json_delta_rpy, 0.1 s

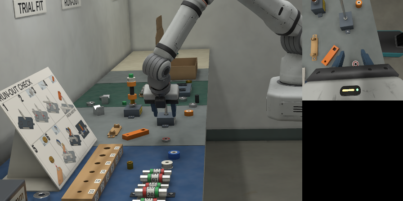R 503 272 91, 7 -58 -81, -99 -11 -1, 52. Camera 87 1788 514, 28 -93 -23, -96 -28 -5

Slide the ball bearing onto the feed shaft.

{"arm": {"position": {"x": -2.4, "y": 9.3, "z": -5.8}, "rotation": {"roll": 1.6, "pitch": 0.4, "yaw": -0.1}}}
